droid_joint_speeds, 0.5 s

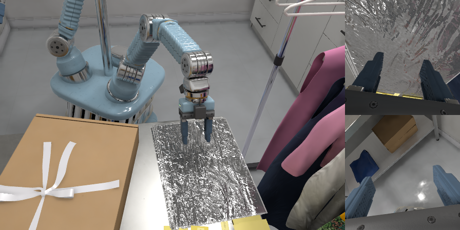R joints 60 -46 21 115 47 77 131, 342 -242 924, 68 33 -65, 18 -94 -28, 94. L joints 25 9 -23 61 -5 71 -13, 406 665 846, 33 26 -91, -61 79 0, 60. Torso joints 250. Camera 979 834 1545, -64 -28 -72, -46 89 6

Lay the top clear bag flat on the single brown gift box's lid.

[0.00, 0.00, 0.00, 0.00, 0.00, 0.00, 0.00, 0.00, 0.04, 0.04, -0.01, 0.10, 0.04, -0.14, -0.03, 0.36, 0.000]
